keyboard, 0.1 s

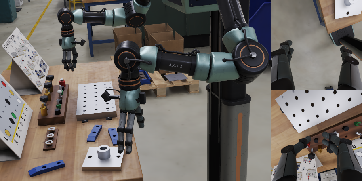R -336 557 1757, 0 100 0, -27 0 -96, 29, tips 0 -24 146, 12 22 147, -12 22 147. L -41 530 990, 0 100 0, 32 0 95, 126, tips 0 75 145, 12 -74 147, -12 -74 147. Base. Camera 692, -2 37 93, 100 6 0

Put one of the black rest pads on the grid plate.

R> x1 B -2 -7 2.2
